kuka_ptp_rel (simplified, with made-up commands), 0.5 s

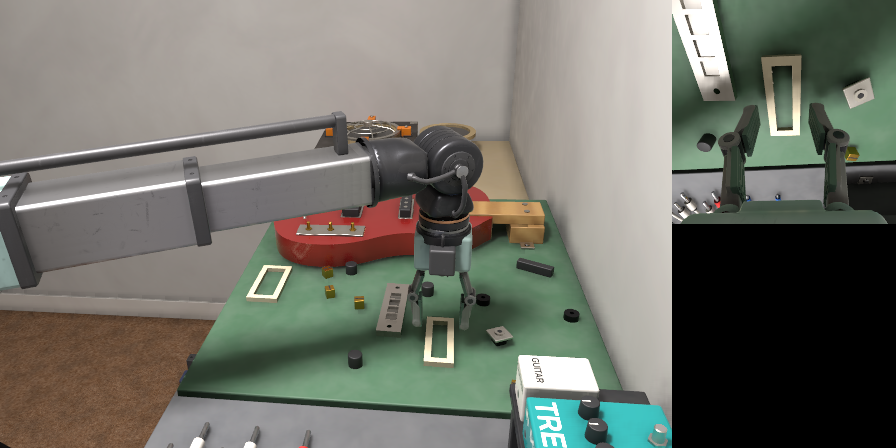R joints 66 91 159 171 0 -91 -64, 370 -721 46, 0 0 -100, -3 -100 0, 50. Torso joints 621. Base. Camera -322 -708 526, 88 16 -44, 16 -99 -5

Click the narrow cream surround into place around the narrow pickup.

PTP_REL {A1 0.01, A2 -0.64, A3 -0.4, A4 -0.5, A5 0.00, A6 0.63, A7 -0.01}
